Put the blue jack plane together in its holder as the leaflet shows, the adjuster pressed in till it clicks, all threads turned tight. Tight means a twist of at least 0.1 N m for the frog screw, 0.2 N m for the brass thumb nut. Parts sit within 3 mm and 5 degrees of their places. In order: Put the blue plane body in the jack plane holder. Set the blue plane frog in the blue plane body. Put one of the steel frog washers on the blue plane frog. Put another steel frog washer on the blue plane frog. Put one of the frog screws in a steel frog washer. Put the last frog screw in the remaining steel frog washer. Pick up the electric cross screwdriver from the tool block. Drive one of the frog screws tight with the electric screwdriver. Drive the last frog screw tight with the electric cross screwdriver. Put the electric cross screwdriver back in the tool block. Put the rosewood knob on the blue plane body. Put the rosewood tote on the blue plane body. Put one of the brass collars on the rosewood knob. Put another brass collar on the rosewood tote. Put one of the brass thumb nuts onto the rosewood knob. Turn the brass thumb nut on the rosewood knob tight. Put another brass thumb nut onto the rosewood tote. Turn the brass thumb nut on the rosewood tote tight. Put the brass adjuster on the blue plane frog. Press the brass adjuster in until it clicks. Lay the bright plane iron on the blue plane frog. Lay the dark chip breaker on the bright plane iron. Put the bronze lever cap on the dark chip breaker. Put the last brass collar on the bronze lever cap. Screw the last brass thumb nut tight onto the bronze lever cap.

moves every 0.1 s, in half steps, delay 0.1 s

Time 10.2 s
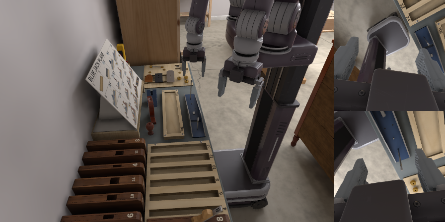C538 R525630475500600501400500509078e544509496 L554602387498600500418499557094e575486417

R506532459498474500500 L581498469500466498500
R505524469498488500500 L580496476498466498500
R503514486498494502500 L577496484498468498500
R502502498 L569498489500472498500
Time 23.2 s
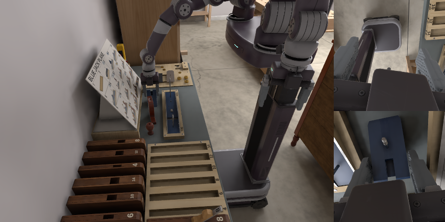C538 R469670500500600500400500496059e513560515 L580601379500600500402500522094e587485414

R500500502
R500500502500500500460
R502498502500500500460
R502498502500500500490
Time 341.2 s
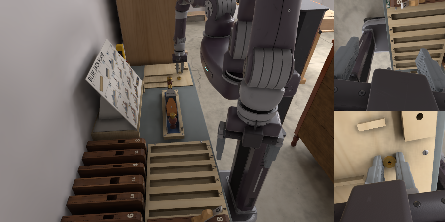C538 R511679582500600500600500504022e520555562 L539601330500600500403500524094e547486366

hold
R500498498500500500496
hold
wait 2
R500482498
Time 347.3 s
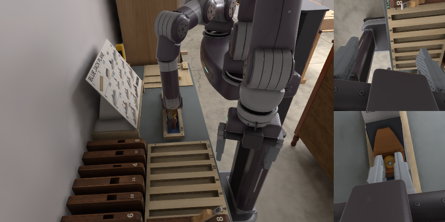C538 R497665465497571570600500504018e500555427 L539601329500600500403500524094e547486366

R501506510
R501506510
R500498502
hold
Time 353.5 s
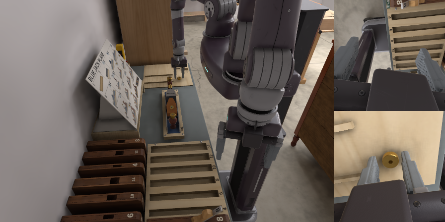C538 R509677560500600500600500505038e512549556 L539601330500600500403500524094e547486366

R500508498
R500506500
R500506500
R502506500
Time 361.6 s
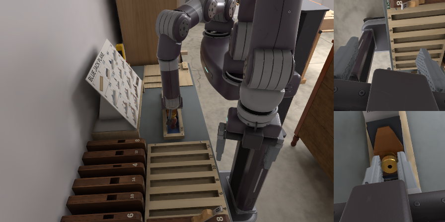C538 R497663463497570571600501504026e501553426 L539601329500600500403500524094e547486366

R501506510
R501506508
R500498502
hold
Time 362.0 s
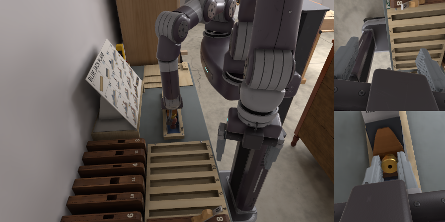C538 R497664464497570571600501504026e501554427 L539601329500600500403500524094e547486366

hold
hold
hold
hold
R500498502500500500510
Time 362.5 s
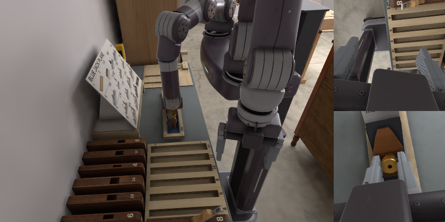C538 R497664464497571571600501504026e501554427 L539601329500600500403500524094e547486366

R500498502500500500503
R502502500
R507512489
R509512489
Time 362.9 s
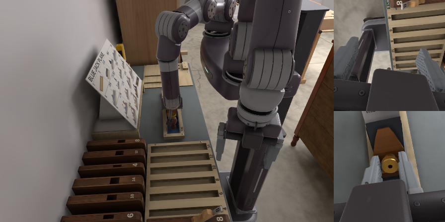C538 R497664464497570571600501504029e501554427 L539601329500600500403500524094e547486366

R505486514
R501468532
R497476526
R492498505
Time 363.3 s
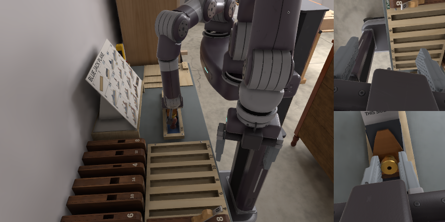C538 R497663465496571571600501504029e500553427 L539602329500600500403500524094e547486366

R494522479
R500534466
R505522475
R510500499
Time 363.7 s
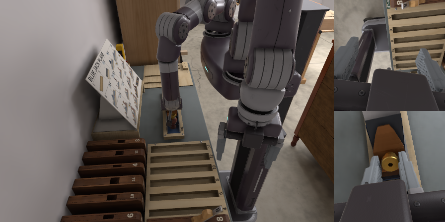C538 R497666462497570571600501504029e501556426 L539601329500600500403500524094e548486366

R507476525
R502464540
R497476528
R492496505
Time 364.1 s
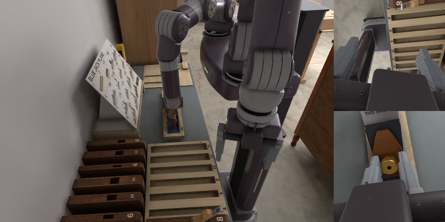C538 R497663465496571570600501504029e500552427 L539601329500600500403500524094e547486366

R494522477
R500534466
R506522477
R510502499
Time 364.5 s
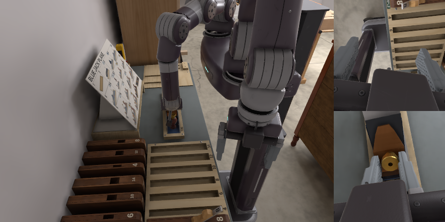C538 R497666462497570571600500504029e502557426 L539601329500600500403500524094e547486366

R507478525
R502464540
R497474528
R492496505
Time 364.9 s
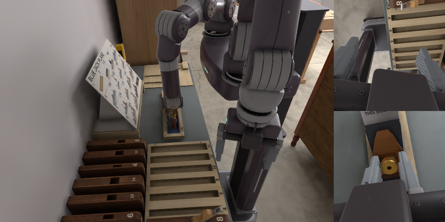C538 R497663465496571570600501504029e500552427 L539601329500600500403500524094e547486366

R494522477
R500536464
R505524475
R510502499
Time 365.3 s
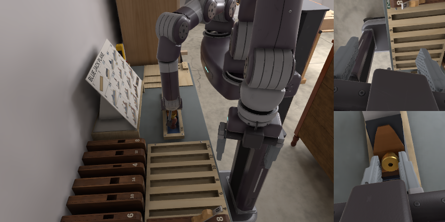C538 R497666462497570571600500504029e501556426 L539601329500600500403500524094e547486366

R507476527
R502464540
R497474526
R492496505
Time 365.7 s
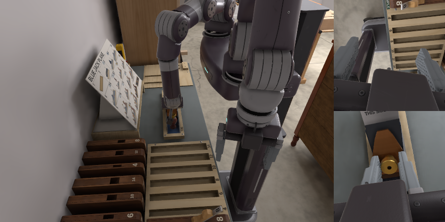C538 R497663465496571570600501504029e500553427 L539601329500600500403500524094e547486366

R494522477
R500534466
R506524477
R510502499
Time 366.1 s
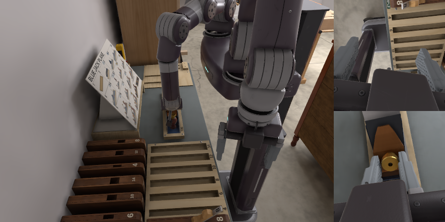C538 R497666462497570571600500504029e501556426 L539601329500600500403500524094e547486366

R509476527
R502464538
R495476527
R492496505
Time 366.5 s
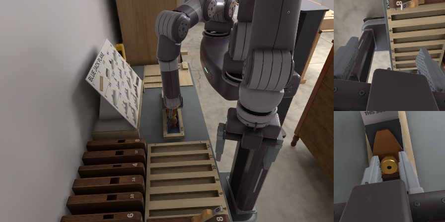C538 R497663465497571571600501504029e501553427 L539601329500600500403500524094e547486366

R494522477
R500534464
R506522477
R510502501
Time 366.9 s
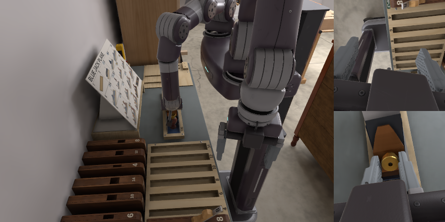C538 R497666462497570571600501504029e501556426 L539601329500600500403500524094e547486366

R509478527
R502464538
R495474529
R491490511
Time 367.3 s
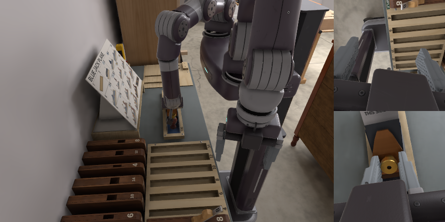C538 R497662466497571571600501504029e500552428 L539601329500600500403500524094e547486366

hold
hold
hold
R498500500
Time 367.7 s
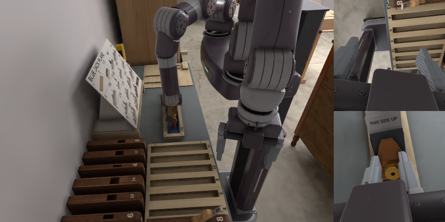C538 R497662467497570571600500504030e499552428 L539601329500600500403500524094e547486366

R497506494
R500524476
R500536464
R505524475
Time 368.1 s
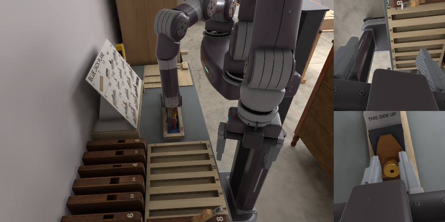C538 R497665464497570571600500504030e501557426 L539601329500600500403500524094e547486366

R510502499
R507476527
R502464538
R497476526
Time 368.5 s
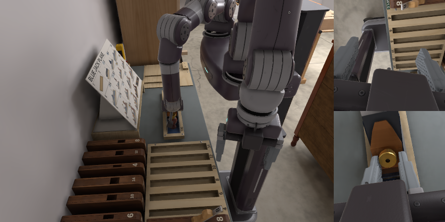C538 R498665463496571571600501504029e501555426 L539602329500600500403500524094e547486366

R492496505
R494522479
R500536464
R505524475
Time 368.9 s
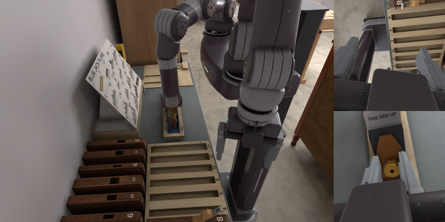C538 R497665464497570571600500504030e501557426 L539601329500600500403500524094e547486366

R510500501
R507476527
R502464538
R497476526
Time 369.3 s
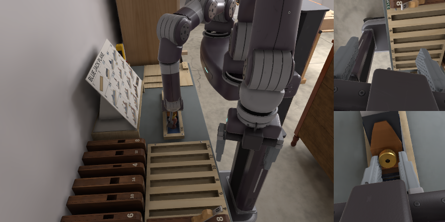C538 R498664465496571571600501504029e501552427 L539602329500600500403500524094e547486366

R492498505
R494522477
R500534464
R505524475
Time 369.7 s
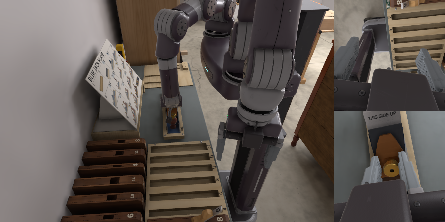C538 R497665464497570571600500504030e501556426 L539601329500600500403500524094e547486366

R510502499
R507476527
R502464540
R495474527
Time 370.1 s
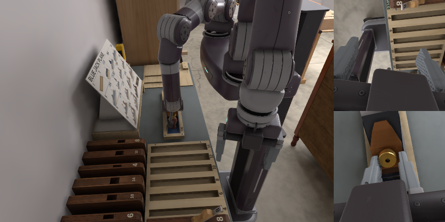C538 R497664465496571571600501504029e501553427 L539602329500600500403500524094e547486366

R492496503
R496522476
R500536464
R506524477
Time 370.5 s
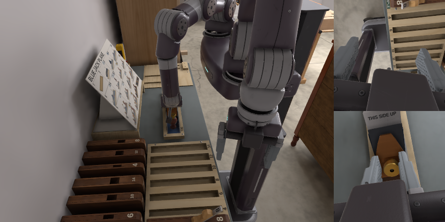C538 R497665464497570571600500504029e501557426 L539601329500600500403500524094e547486366

R510502499
R507476527
R502464540
R495474529
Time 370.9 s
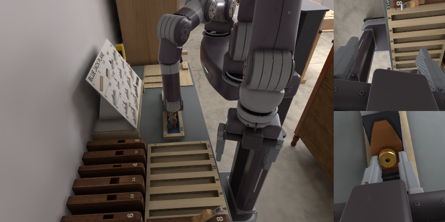C538 R498665463496571571600501504029e502555426 L539602329500600500403500524094e547486366

R490496503
R494522477
R500536464
R505524475
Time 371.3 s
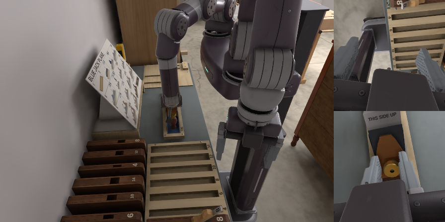C538 R497664465497570571600500504030e500554428 L539601329500600500403500524094e547486366

R510502499
R507476525
R502464538
R497474528
